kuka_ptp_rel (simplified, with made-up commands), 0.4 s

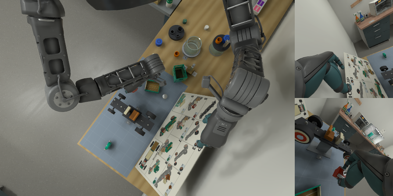R joints 54 20 -109 109 50 -113 171, 263 -101 77, -16 -5 -99, 30 -96 0, 18, tips 15 23 124, 15 68 125, 7 44 68, -10 41 60. L joints 44 17 -30 111 39 -99 12, 537 67 406, 0 0 -100, -82 57 0, 35, tips 15 -12 124, 15 -81 125, 7 -44 74, -10 -40 66. Torso joints 580. Base. Camera 492 -100 1040, -16 5 -99, 28 96 1

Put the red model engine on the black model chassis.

R: PTP_REL {A1 12.57, A2 8.12, A3 -2.28, A4 12.70, A5 1.06, A6 -0.18, A7 -10.87}
R: GRIP(3.5)
R: SET_middle({middle_x 0.0, middle_y 0.0, middle_z -3.0})
R: SET_ring({ring_x 0.0, ring_y 0.5, ring_z -1.4})
L: PTP_REL {A1 -0.09, A2 0.05, A3 0.00, A4 0.04, A5 -0.01, A6 0.04, A7 -0.02}
L: GRIP(35.6)
